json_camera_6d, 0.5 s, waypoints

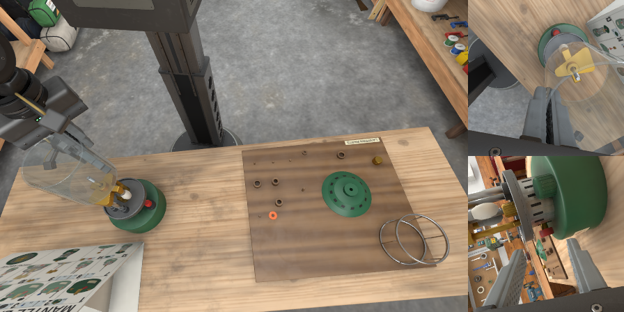R -405 35 699, 83 56 1, -20 28 94, 46. L -291 -25 435, 7 44 90, -72 64 -26, 3. Base. Camera 735, -6 -45 -89
{"right": {"position": [-0.405, 0.035, 0.699], "rotation": [-0.526, 0.779, -0.341, -0.201, 0.276, 0.940], "gripper": 0.046}, "left": {"position": [-0.291, -0.025, 0.435], "rotation": [0.686, 0.633, -0.360, -0.725, 0.639, -0.258], "gripper": 0.003}, "base": [0.000, 0.000, 0.000]}

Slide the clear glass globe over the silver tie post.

{"right": {"position": [-0.405, 0.034, 0.699], "rotation": [-0.526, 0.778, -0.343, -0.201, 0.277, 0.939], "gripper": 0.046}, "left": {"position": [-0.285, 0.011, 0.513], "rotation": [0.686, 0.629, -0.366, -0.725, 0.633, -0.271], "gripper": 0.000}, "base": [0.000, 0.000, 0.000]}
